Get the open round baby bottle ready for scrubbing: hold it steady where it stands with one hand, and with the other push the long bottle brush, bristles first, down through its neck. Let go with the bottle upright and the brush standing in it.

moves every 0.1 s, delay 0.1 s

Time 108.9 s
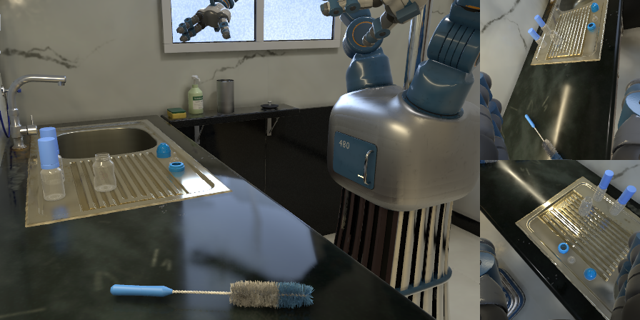C518 R477505573469559425407499537115t500428616i515570617m485570617e563440616 L550498434426545550567544560115t500572616i515429617m485429617e630441465

hold
R500502500 L500502500
R500509500e500509500 L500509500e500509500
R500518500e500518500 L500518500e500518500
R500524500e500522500 L501524500e500522499
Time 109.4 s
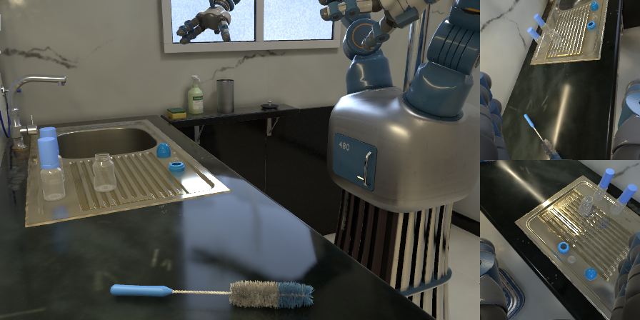C518 R477509573469559425407498537115t500428616i515570617m485570617e563441616 L550501434426545550567544560115t500572616i515429617m485429617e630442465

R500524500e499521500 L501524500e499521499
R501522500e499520500 L500522500e499521499
R501519500e501520500 L500519501e500520500
R500516501e502520500 L501517500e501519501
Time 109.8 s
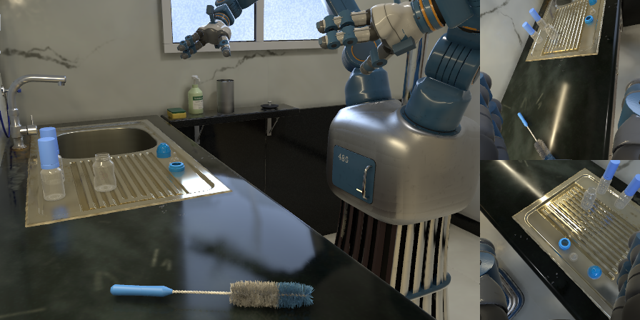C518 R477519573469559425407499537115t500428616i515570617m485570617e562451616 L550511434426545550567544560115t500572616i515429617m485429617e630452464

R500511501e503517500 L500511500e502517502
hold
hold
hold
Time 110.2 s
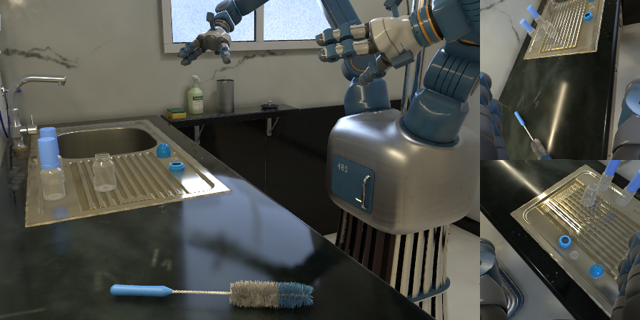C518 R477523573469559425407498537115t500428616i515570617m485570617e563458616 L550515434426545550567544560115t500572616i515429617m485429617e630459465

hold
hold
hold
hold
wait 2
